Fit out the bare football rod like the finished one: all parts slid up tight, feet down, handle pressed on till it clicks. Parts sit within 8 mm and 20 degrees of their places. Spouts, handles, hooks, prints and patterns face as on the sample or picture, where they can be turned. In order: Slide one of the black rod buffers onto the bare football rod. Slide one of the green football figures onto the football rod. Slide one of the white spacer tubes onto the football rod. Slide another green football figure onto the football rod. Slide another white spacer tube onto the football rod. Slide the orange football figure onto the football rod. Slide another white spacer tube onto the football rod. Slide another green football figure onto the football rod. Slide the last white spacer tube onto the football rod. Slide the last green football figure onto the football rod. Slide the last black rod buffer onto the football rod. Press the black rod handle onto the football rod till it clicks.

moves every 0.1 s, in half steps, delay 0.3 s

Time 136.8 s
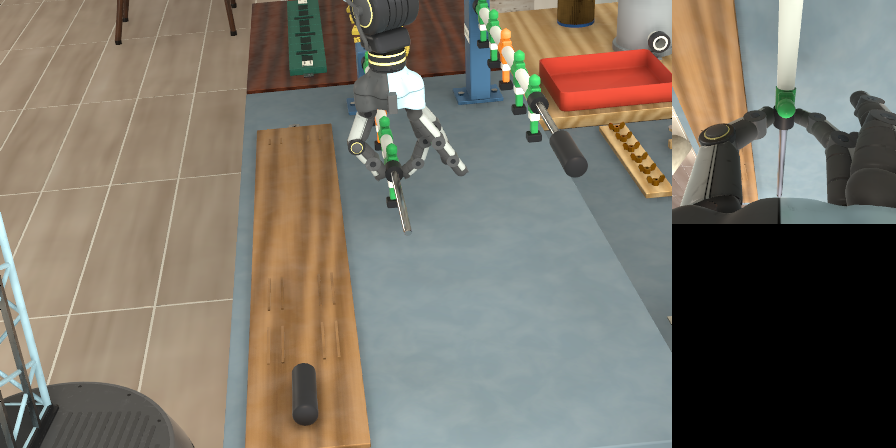C528 R510688642500600499600500505020t500477674i530594676m500520677r470608670e445564721

Rt500443506i500496502m500548506r500489506
Rt500438501m500566500r500490505
Rt500454495r500491503
Rt500472492m500530493r500493502
Rm500512495
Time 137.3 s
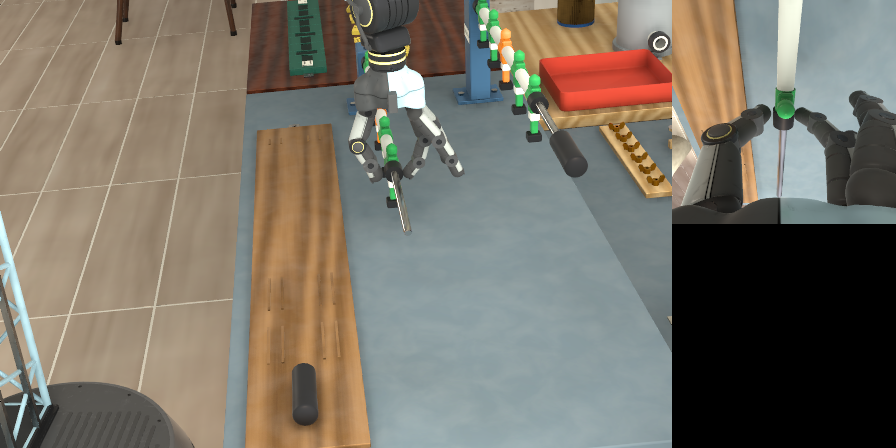C528 R510688642500600500600500505051t500460683i530593677m500534684r470601674e445564721

hold
R500498494t500499498i500496500m500499499r500496500
R496496484t500504499i500493500m500494500r500493500
R491490467t500508499i500490500m500491500r500491500
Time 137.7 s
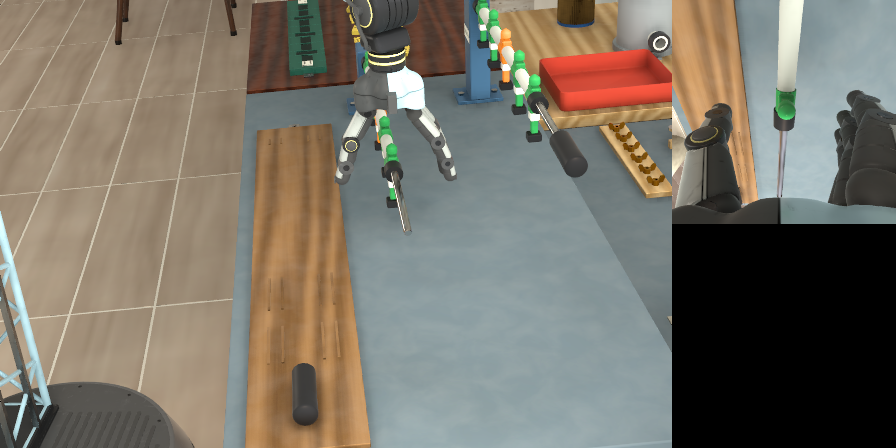C528 R510688642500600500600500505152t500412678i530591678m500588679r470591678e445564721

R483484449t500509499i500490500m500490500r500490500e511496480
R477480429t500509500i500490500m500490500r500490500e518496466
R473476416t500508500i500490500m500489500r500489500e522496458
R473472405t500507500i500489500m500489500r500489500e524490453
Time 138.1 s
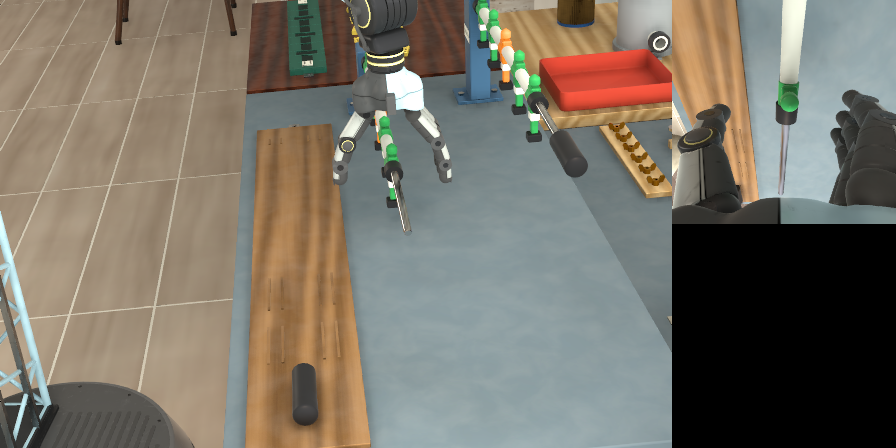C528 R509687639500600500600500505145t500415677i530583678m500583679r470583678e446563720

R470472404t500506500i500489500m500489500r500489500e527488445
R469474407t500506499i500489500m500489500r500489500e524492444
R469476407t500507499i500489500m500489500r500489500e524492442
R471484406t500508500i500489500m500489500r500489500e522500439
